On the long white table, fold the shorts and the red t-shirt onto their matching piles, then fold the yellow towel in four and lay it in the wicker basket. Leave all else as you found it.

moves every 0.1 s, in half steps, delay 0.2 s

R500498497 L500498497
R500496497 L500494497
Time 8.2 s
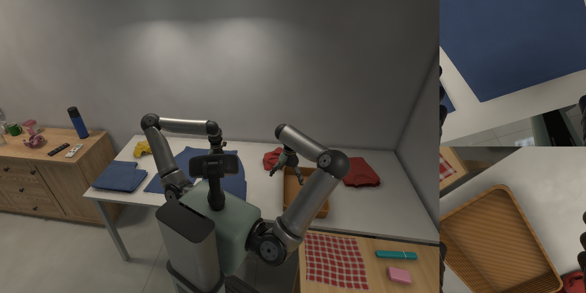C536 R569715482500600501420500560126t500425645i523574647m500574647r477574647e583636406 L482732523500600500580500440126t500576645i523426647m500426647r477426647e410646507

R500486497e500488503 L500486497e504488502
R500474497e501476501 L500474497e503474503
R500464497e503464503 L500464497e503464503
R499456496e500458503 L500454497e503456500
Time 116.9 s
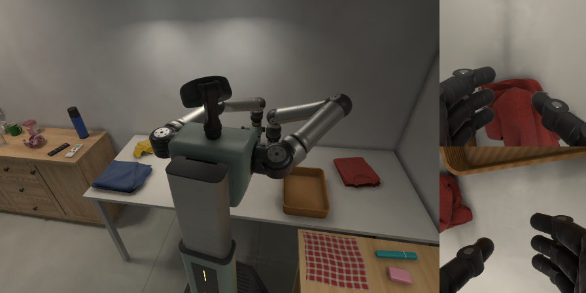C536 R560724525505598517473518405035t500472645i523525646m500525646r477526646e612620478 L545737582500600501527499596036t500527645i523475647m500474647r477475647e485644539

hold
hold
hold
hold
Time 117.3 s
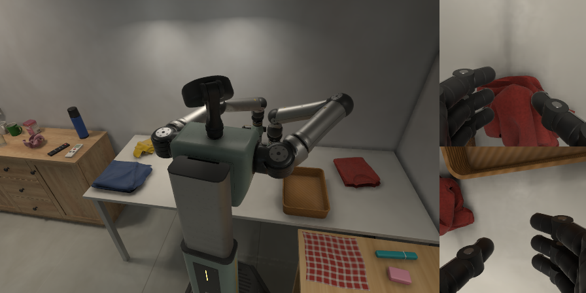C536 R560724525505598517473518405035t500472645i523525646m500525646r477526646e612620478 L545737582500600501527499596036t500527645i523475647m500474647r477475647e486644539

hold
hold
hold
R508498512t500497500i500503500m500503500r500503500 L476492494
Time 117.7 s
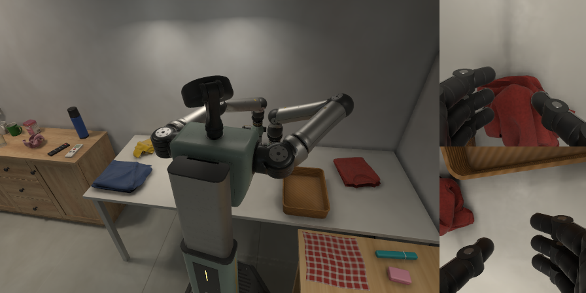C536 R561725525505598517473518405035t500472645i523525646m500525646r477526646e612620478 L545737582500600501527499596036t500527645i523475647m500474647r477475647e486644539

R520498528499498501500t500494500i500507500m500507500r500506500 L457484490500498500500
R531500544497498500500t500493500i500507500m500507500r500507500 L436476487
R539502556497496500500t500495500 L419470484499496499500
R542502559497496500500 L412468482
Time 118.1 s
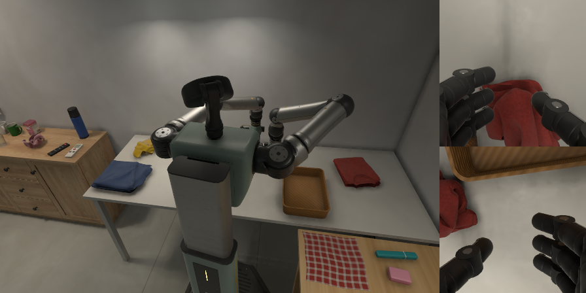C536 R564725529504599516474517405043t500469645i523530646m500530647r477530646e613621478 L539735581500600501527499596036t500527645i523475647m500474647r477475647e474639546

R542502559497496500500e492504515 L412468482500498500500e408462525
R540504558497496500500e486504520 L414472478499496501500e415456516
R541504555497498500500e486508523 L412472476e416464510
R537506550499498501500e484510525 L412474476497496500500
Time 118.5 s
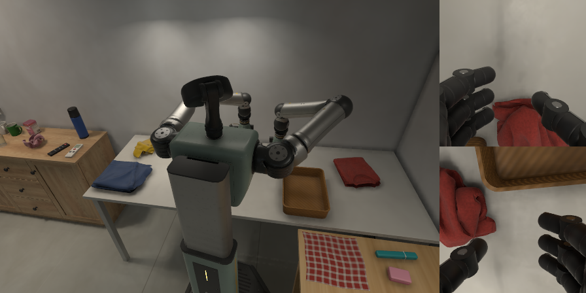C536 R573726542504599514476514404049t500466645i523533646m500533647r477533646e611623480 L521729578500600501524499597036t500527645i523475647m500474647r477475647e452630553

R534506550499496501500 L414476478
R531506547497496500500 L414478478499498501500
R531508544 L412480476499498501500
R530508543 L414480475500498500500e418486489
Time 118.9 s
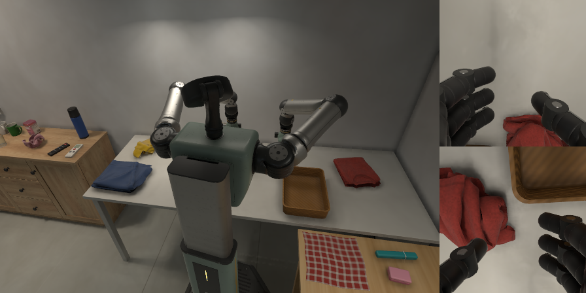C536 R582727554502599511479511403049t500466645i523533646m500533647r477533646e608625485 L502723573501600500522499598036t500527645i523475647m500474647r477475647e432626554

R529510541500500500500 L415480473e426470480
R527512540 L415480473e428470476
R526512538 L417482472e425486476
R526516538e478536530 L414484472e421496474
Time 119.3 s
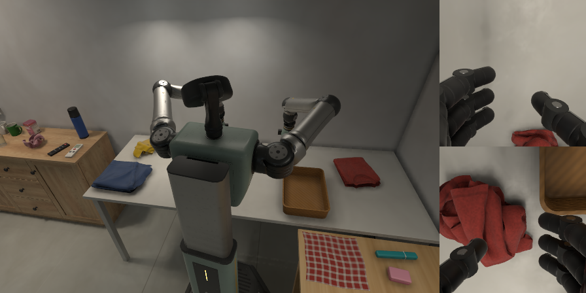C536 R588730564502600510479510403049t500466645i523533646m500533647r477533646e604628491 L483719568501600501521499598036t500527645i523475647m500474647r477475647e413620550

R525518537e477540531 L414484472
R525522534 L414484469
R523520533500500500500 L416486468
R521520532 L414486466
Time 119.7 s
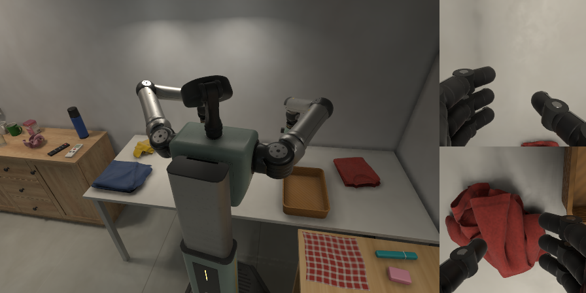C536 R594734572502600509479510403049t500466645i523533646m500533647r477533646e599634497 L464716562501600501521499598036t500527645i523475647m500474647r477475647e394620542

R518522529 L417488467
R517524525e461546529 L421488468
R516522524e461546529 L428490470
R512520516499500499500e462536526 L443492475
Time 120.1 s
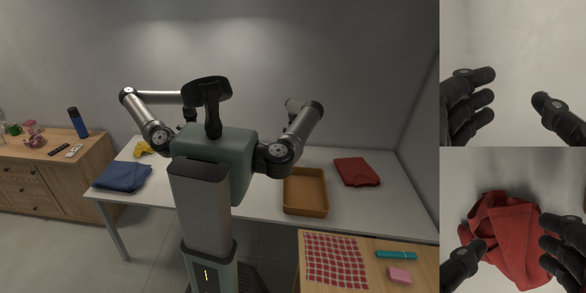C536 R599739580502600509479509403049t500466645i523533646m500533647r477533646e592642503 L446713555501600500521499598036t500527645i523475647m500474647r477475647e375625531

R508514509e469526519 L462496481e471514473
Re480516510 L481496487
R503498500
R503502495 L502500496
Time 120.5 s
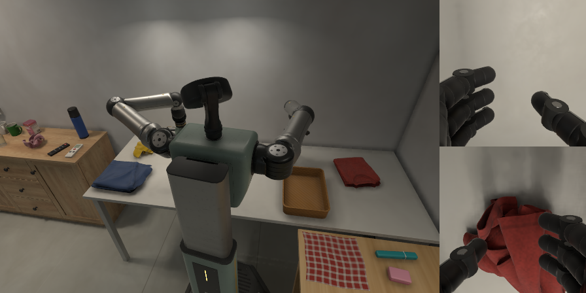C536 R601743584502600508479508403049t500466645i523533646m500533647r477533646e586647507 L434712551501600500521500598036t500527645i523475647m500474647r477475647e367629523

hold
hold
hold
L503498497
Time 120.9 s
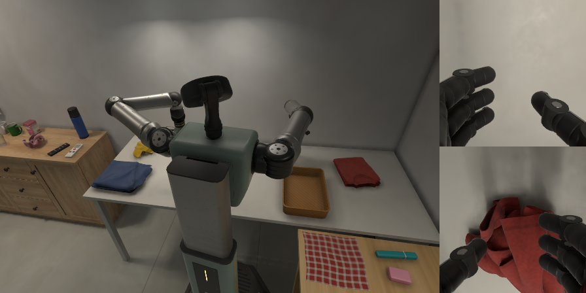C536 R601743584502600508479508403049t500466645i523533646m500533647r477533646e586647507 L434712551500600500521500598036t500527645i523475647m500474647r477475647e367629524

R502498493 L506496498
R505498493 L504496499
R503498495
hold
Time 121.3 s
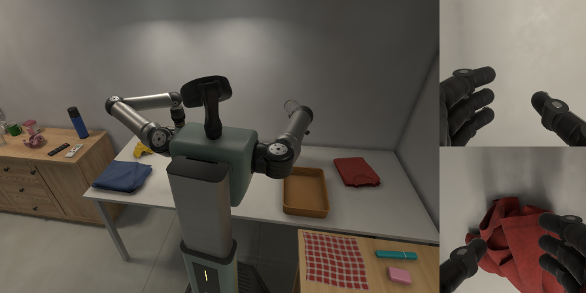C536 R601743583502600508479508403049t500466645i523533646m500533647r477533646e587647506 L435712551500600500521500598036t500527645i523475647m500474647r477475647e368628524

hold
R497508497
R494518500
R493532501499500501500
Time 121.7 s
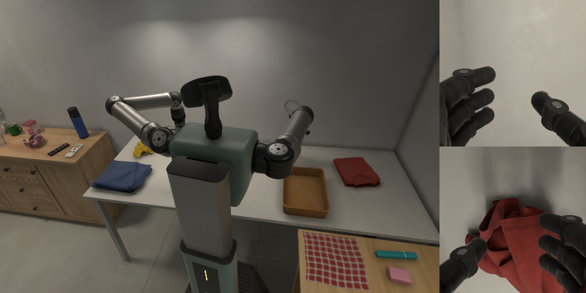C536 R601744584502600508479508403049t500466645i523533646m500533647r477533646e586647507 L435712551500600500521500598036t500527645i523475647m500474647r477475647e368628524

R493540501496500501500
R493544501
R494540500499500501500
R496538496
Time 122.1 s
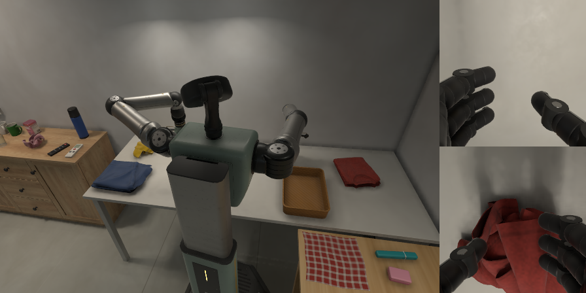C536 R600752585502600506479506402049t500466645i523533646m500533647r477533646e578656510 L435712551500600500521500598036t500527645i523475647m500474647r477475647e368628524

R498536494500498500500
R499530496 L503498497
R500522494
R500510494
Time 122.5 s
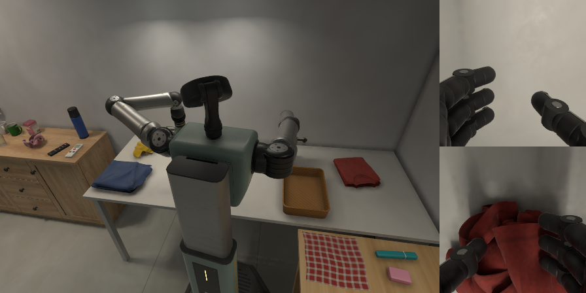C536 R599760585501600505480505402049t500466645i523533646m500533647r477533646e572664511 L435712551500600500521500598036t500527645i523475647m500474647r477475647e368628524

hold
hold
hold
hold
hold
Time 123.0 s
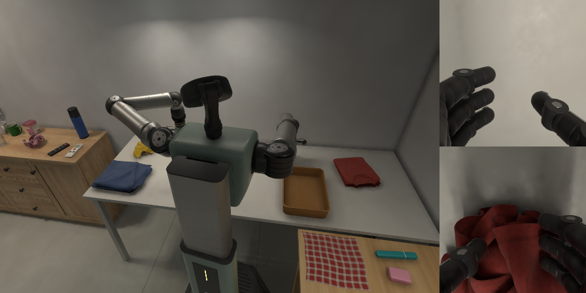C536 R599762585501600505480505402049t500466645i523533646m500533647r477533647e572666511 L435712551500600500521500598036t500527645i523475647m500474647r477475647e368628524

Rr500500501
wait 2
Rt500502500i500498500m500498500r500498500
Rt500505500i500495500m500495500r500494499
hold
Rt500505500i500495500m500495500r500495500
Rt500505500i500495500m500495500r500495500
Rt500505500i500495500m500495500r500495500
Rt500505500i500496500m500495500r500495500
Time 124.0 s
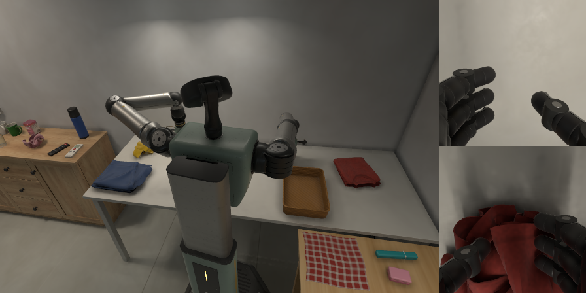C536 R599762585501600505480505402039t500471645i523527646m500527647r477527647e572666511 L435712551500600500521500598036t500527645i523475647m500474647r477475647e368628524

Rt500505500i500496500m500495500r500495500
Rt500505500i500496500m500495500r500495500
Rt500505500i500496500m500495500r500495500
Rt500505500i500496500m500495500r500495500
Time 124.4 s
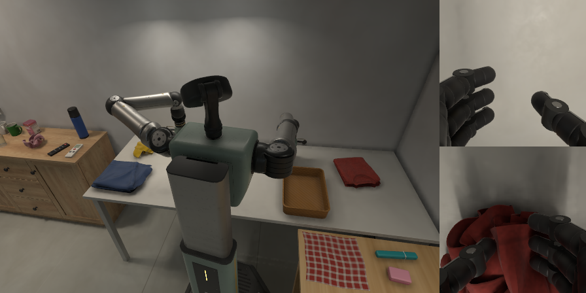C536 R599762585501600505480505402027t500476645i523522646m500521647r477522647e572666511 L435712551500600500521500598036t500527645i523475647m500474647r477475647e368628524

Rt500505500i500496500m500495500r500495500
Rt500505500i500496500m500495500r500495500
Rt500505500i500496500m500495500r500495500
Rt500505500i500496500m500495500r500494500
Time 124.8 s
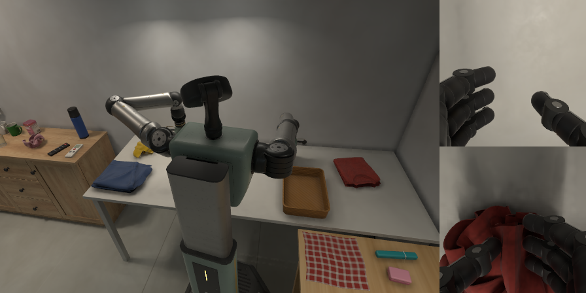C536 R599762585501600505480505402016t500482645i523518646m500516647r477517647e572666511 L435712551500600500521500598036t500527645i523475647m500474647r477475647e368628524

Rt500505500i500496500m500495500r500494500
Rt500505500i500496500m500495500r500494500
Rt500505500i500496500m500495500r500494499
Rt500505500i500495500m500494500r500494499
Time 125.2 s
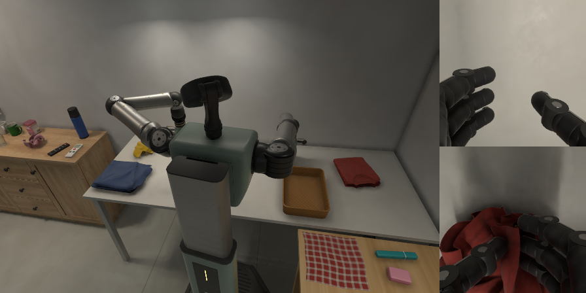C536 R599762585501600505480505402005t500487645i523513646m500510647r477511647e572666511 L435712551500600500521500598036t500527645i523475647m500474647r477475647e368628524

Rt500506499i500495500m500494499r500494499
Rt500507499i500495500m500493499r500495500
Rt500502499i500495500m500497499r500495500
Ri500495500r500495500
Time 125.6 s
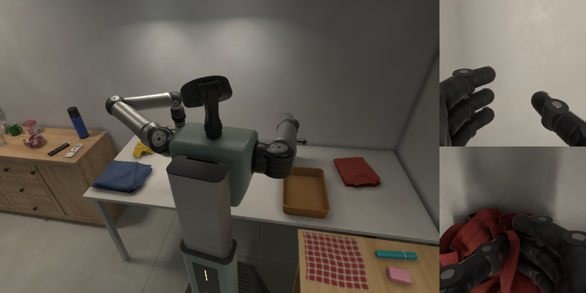C536 R599762585501600505480505402001t500489646i523508647m500508648r477505647e572666511 L435712551500600500521500598036t500527645i523475647m500474647r477475647e368628524

Ri500495500
Rt500509496i500498499m500493497r500496498
Rt500518492i500495497m500489495r500493496
Rt500525487i500491495m500485493r500489494
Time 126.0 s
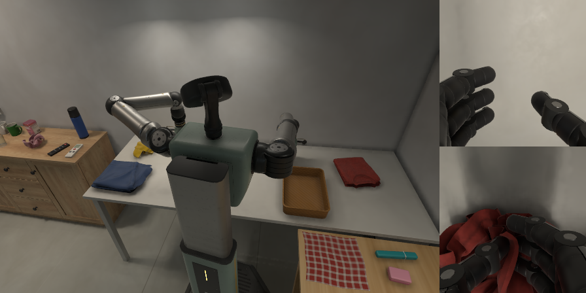C536 R599762585501600505480505402002t500488646i523503647m500508648r477502648e572666511 L435712551500600500521500598036t500527645i523475647m500474647r477475647e368628524

Rt500526486i500491495m500483493r500489494
Ri500495497m500482492
hold
hold
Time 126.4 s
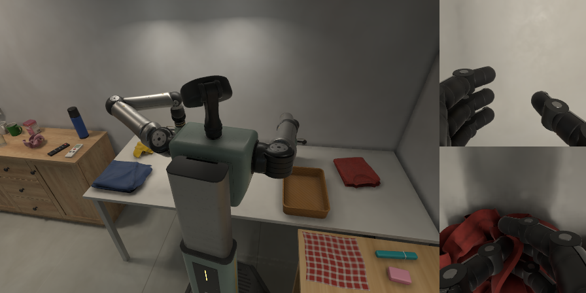C536 R599762585501600505480505402000t500493645i523494642m500511649r477497645e572666511 L435712551500600500521500598036t500527645i523475647m500474647r477475647e368628524

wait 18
R501484492
R498468491
R495450491501502499500
R491440490
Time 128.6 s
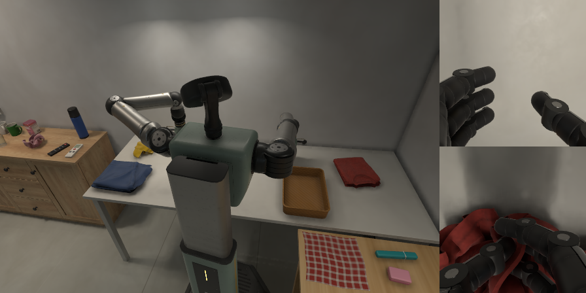C536 R599760585501600505480505402000t500494645i523494641m500511649r477496644e574662511 L435712551500600500521500598036t500527645i523475647m500474647r477475647e368628524

R487434488504500502500m500479491
R481436487507500505500
R477436489508500503500
R469440490508500503500
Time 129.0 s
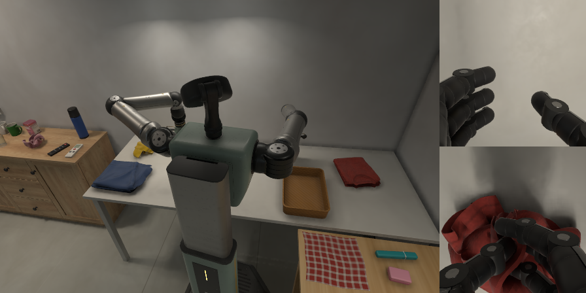C536 R597747584501600508479508403000t500494645i523494641m500512649r477495643e587648506 L435712551500600500521500598036t500527645i523475647m500474647r477475647e368628524

R466440492510500505500
R465440491508500503500
R464442492508500503500
R461444492508500503500
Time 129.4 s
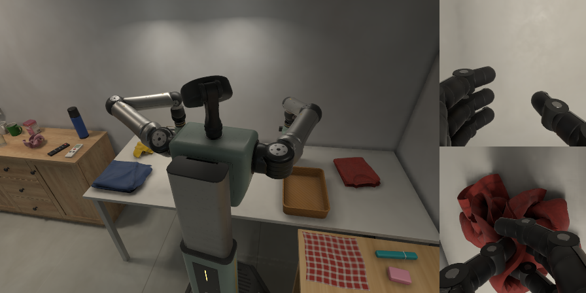C536 R590734583499599515479514403000t500494645i523494641m500512649r477494643e596639500 L435712551500600500521500598036t500527645i523475647m500474647r477475647e368628524

R462444491508500503500
R462446491510500505500
R462448491510500505500
R462448491512500505500
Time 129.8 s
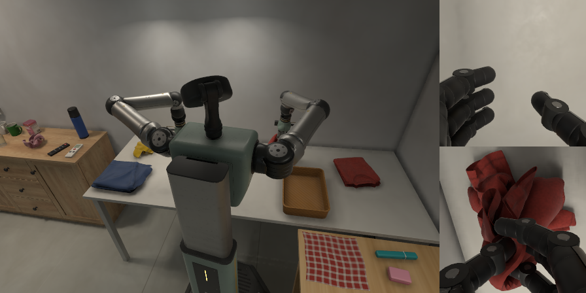C536 R581722581497598521479520404000t500494645i523494641m500512649r477494643e601633495 L435712551500600500521500598036t500527645i523475647m500474647r477475647e368628524

R460448488515498505500
R460448488515498505500
R460450488512500505500
R455450489514500507500
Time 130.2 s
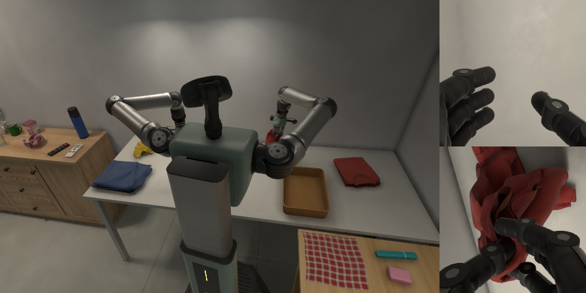C536 R573710580494595531478529407000t500494645i523494641m500512649r477493643e606629489 L435712551500600500521500598036t500527645i523475647m500474647r477475647e368628524

R454452487515500505500
R454454487514500504500r500498499
R454452487515500505500
R453454486514498507500
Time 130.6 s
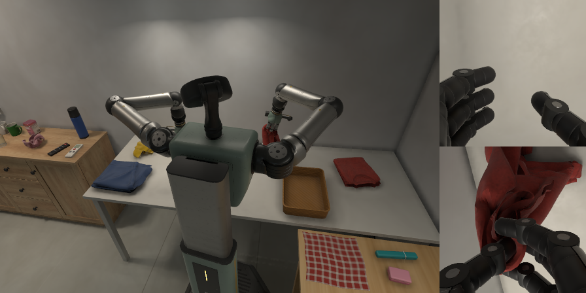C536 R563700578491591541477538410000t500495644i523494641m500512649r477492642e608626486 L435712551500600500521500598036t500527645i523475647m500474647r477475647e368628524

R453458486512498505500
R457462487512500505500i500499500
R467472489511500504500e497486497
R476478491507500502500e496486498
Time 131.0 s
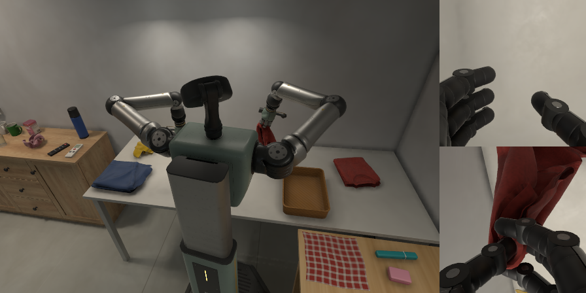C536 R552690576487586550476546415000t500496644i523493641m500513649r477491641e609624484 L435712551500600500521500598036t500527645i523475647m500474647r477475647e368628524

R488488495e497496503
R496496496501500501500
R500498497
hold
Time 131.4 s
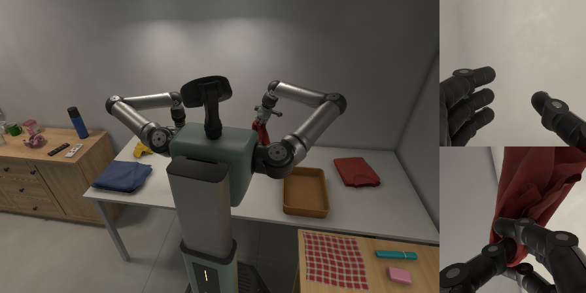C536 R548687575486583553475549417000t500496644i523493641m500513649r477491641e609622483 L435712551500600500521500598036t500527645i523475647m500474647r477475647e368628524

hold
hold
R501498499
hold
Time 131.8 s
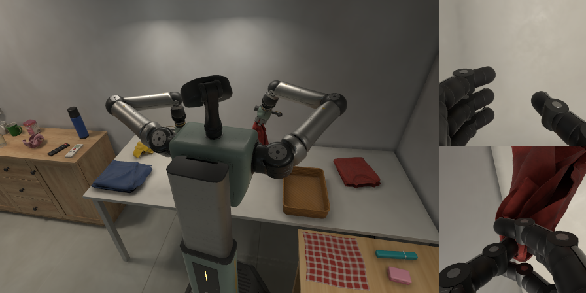C536 R548687575486583554475549417000t500497643i523493641m500514650r477490641e609622483 L435712551500600500521500598036t500527645i523475647m500474647r477475647e368628524

hold
hold
hold
hold
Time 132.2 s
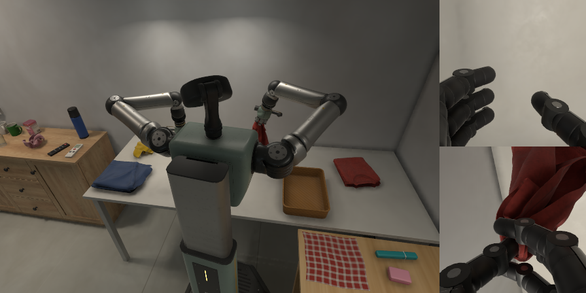C536 R548687575486583554475549417000t500498643i523493641m500514650r477490641e609622483 L435712551500600500521500598036t500527645i523475647m500474647r477475647e368628524

hold
hold
hold
hold
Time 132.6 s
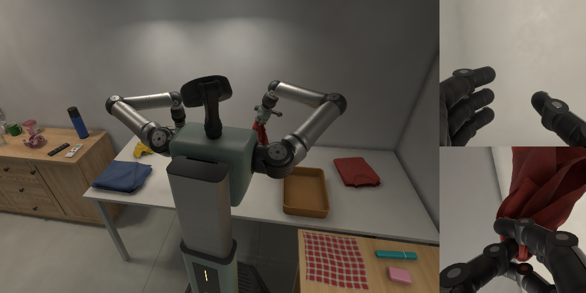C536 R548687575486583554475549417000t500498643i523493641m500514650r477490641e609622483 L435712551500600500521500598036t500527645i523475647m500474647r477475647e368628524

hold
hold
hold
hold
